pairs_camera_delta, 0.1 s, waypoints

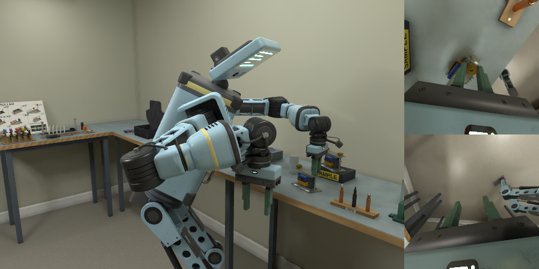R 147 197 870, 1 98 20, -83 -11 54, 49. L 494 161 1405, 0 98 21, -68 15 -72, 24. Base. Camera 541, -1 -98 -20

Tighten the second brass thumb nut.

R: position x=+0 y=+0 z=+0 rotation rx=+0.0 ry=+0.0 rz=+0.0 | L: position x=+2 y=+1 z=+0 rotation rx=+0.1 ry=+10.9 rz=+2.3 grip=-24 | base forward=+0 left=+0 turn_left=+0.0
